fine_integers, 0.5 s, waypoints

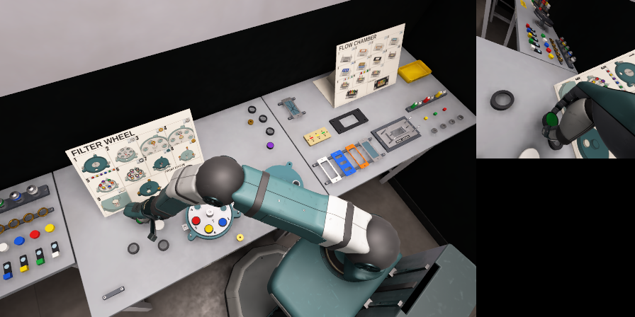R 576 338 900, 1 0 -100, 85 53 1, 15, tips 15 25 124, 15 67 125, 6 44 69. Base. Camera 178 338 1943, 31 -37 -88, -65 -75 9
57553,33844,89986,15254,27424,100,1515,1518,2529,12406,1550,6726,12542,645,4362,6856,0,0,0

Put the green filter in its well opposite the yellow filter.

53090,22058,91103,17264,26259,63,45,1616,3520,12197,1649,5802,12335,648,4367,6324,0,0,-3
